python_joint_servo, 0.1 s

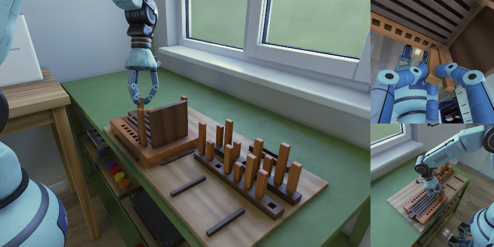R joints -24 21 105 -11 67 122, 357 130 182, -26 -25 -93, 2 -97 26, 14, tips 0 -16 146, 13 7 146, -13 7 146. Torso joints 270. Base. Camera 72 -510 466, 51 72 -47, 81 -58 -2
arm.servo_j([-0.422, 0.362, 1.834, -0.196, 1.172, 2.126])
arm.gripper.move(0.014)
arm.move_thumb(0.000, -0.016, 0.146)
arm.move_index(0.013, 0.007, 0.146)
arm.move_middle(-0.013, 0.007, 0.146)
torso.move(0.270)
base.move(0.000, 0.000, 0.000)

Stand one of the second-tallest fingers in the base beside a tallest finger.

arm.servo_j([-0.416, 0.370, 1.838, -0.196, 1.158, 2.130])
arm.gripper.move(0.000)
arm.move_thumb(0.000, -0.014, 0.145)
arm.move_index(0.007, 0.005, 0.144)
arm.move_middle(-0.006, 0.006, 0.143)
